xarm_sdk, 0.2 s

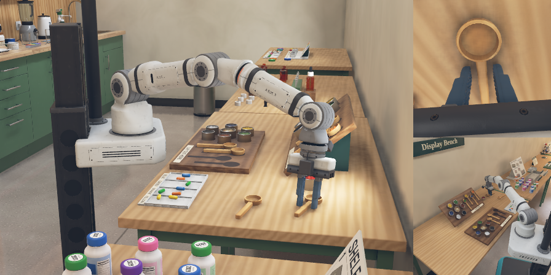R 493 -629 15, -11 -14 -98, 77 -64 0, 28. Base. Camera 58 -1883 541, 13 96 -26, 99 -14 -1
arm.set_servo_cartesian([493.0, -628.8, 14.7, -180.0, 10.3, 50.2])
arm.set_gripper_position(217)
base.move(0.0, 0.0, 0.0)

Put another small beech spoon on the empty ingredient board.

arm.set_servo_cartesian([493.0, -628.9, 14.5, -180.0, 10.3, 50.2])
arm.set_gripper_position(71)
